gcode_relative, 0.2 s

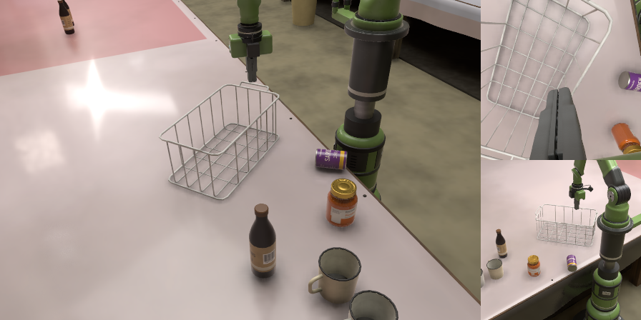R 348 -61 235, 0 0 -100, -98 18 0, 0. Camera 705 900 723, -24 -77 -59, -94 34 -6

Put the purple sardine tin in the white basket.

G91 G1 X-3.9 Y4.1 Z-2.4 A0.3 B0.1 C0.8 S40.0
